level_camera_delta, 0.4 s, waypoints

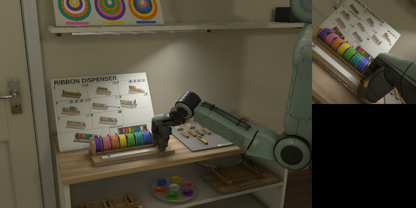R 13 498 1159, -9 98 19, -44 -21 87, 15, tips 19 32 149, 21 79 150, 8 53 84, -13 50 75. Base. Camera 542, 0 28 96, 100 0 0

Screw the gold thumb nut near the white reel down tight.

R500501500500500500489t481509500i518491500m500500500r500500500 B500500500
